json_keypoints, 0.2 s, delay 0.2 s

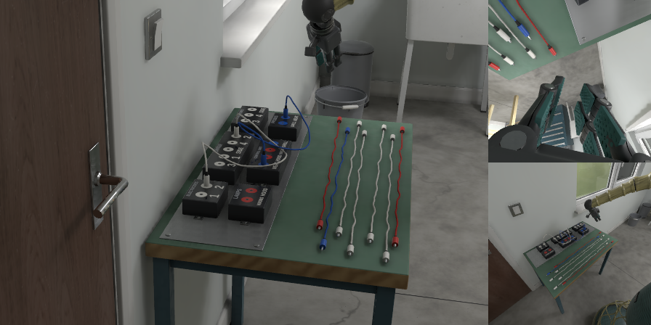R 722 -527 200, -18 -60 -78, 68 -65 34, 28. Camera 845 1581 802, 5 -91 -40, -100 -6 2
{"arm": {"points": [744.0, -454.9, 293.4, 706.0, -511.2, 191.7, 738.5, -542.2, 207.8]}}

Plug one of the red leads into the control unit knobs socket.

{"arm": {"points": [717.2, -449.2, 261.1, 673.9, -537.4, 188.3, 716.9, -554.9, 199.5]}}
